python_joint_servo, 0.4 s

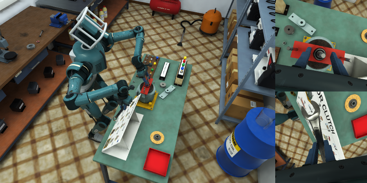R joints 127 64 -110 100 -72 100 -43, 430 -346 1100, 0 0 -100, 98 -20 0, 17. L joints 107 23 -104 107 -107 75 86, 502 44 1003, 49 -1 -87, -3 -100 -1, 53. Torso joints 384. Base. Camera 699 -1061 2150, -16 63 -76, 96 29 4
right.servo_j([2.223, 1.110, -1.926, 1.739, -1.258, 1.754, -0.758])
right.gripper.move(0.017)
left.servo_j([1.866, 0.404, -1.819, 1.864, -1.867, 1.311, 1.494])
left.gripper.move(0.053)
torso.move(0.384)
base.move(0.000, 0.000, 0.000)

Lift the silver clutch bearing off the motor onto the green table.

right.servo_j([2.224, 1.109, -1.926, 1.738, -1.257, 1.755, -0.758])
right.gripper.move(0.000)
left.servo_j([1.851, 0.402, -1.830, 1.869, -1.887, 1.302, 1.505])
